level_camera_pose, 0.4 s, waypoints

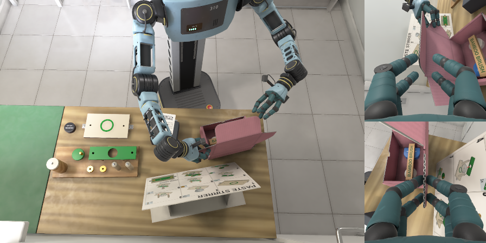R 92 960 268, 64 74 18, 27 0 -96, 0, tips 19 -7 131, 19 8 131, -19 8 130, -19 -6 131. L 313 878 397, -65 27 -72, -13 89 45, 24, tips 19 20 131, 19 -20 131, -19 -20 131, -19 20 131. Base. Camera 1136, 0 93 38, 100 0 0
R523740317564574518527500404000t500500500i500500500m500500500r500500500 L578719349435527428487589545024t500500500i500500500m500500500r500500500 B500500500

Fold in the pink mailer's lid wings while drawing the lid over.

R523740317564575519528500404000t500508496i500488494m500488494r500512494 L591714349432543441479566572024t500499499 B501499500
